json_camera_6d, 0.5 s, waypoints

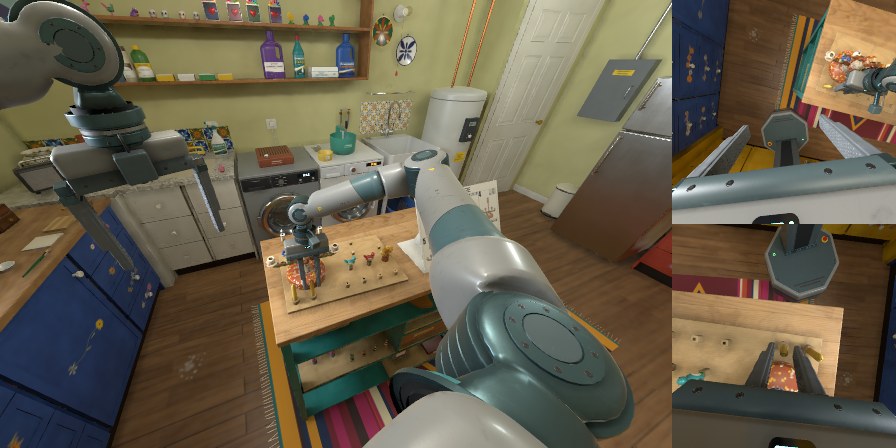R -80 195 736, 6 91 42, -95 18 -25, 34. L -272 28 382, 0 81 59, 73 -40 55, 128. Camera 678, 0 -81 -59
{"right": {"position": [-0.080, 0.195, 0.736], "rotation": [0.297, 0.381, -0.876, -0.953, 0.179, -0.245], "gripper": 0.034}, "left": {"position": [-0.272, 0.028, 0.382], "rotation": [-0.683, -0.431, 0.590, 0.731, -0.400, 0.553], "gripper": 0.128}}

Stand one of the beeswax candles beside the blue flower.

{"right": {"position": [-0.080, 0.197, 0.737], "rotation": [0.297, 0.388, -0.873, -0.953, 0.177, -0.246], "gripper": 0.023}, "left": {"position": [-0.271, 0.029, 0.381], "rotation": [-0.682, -0.432, 0.590, 0.731, -0.401, 0.552], "gripper": 0.128}}
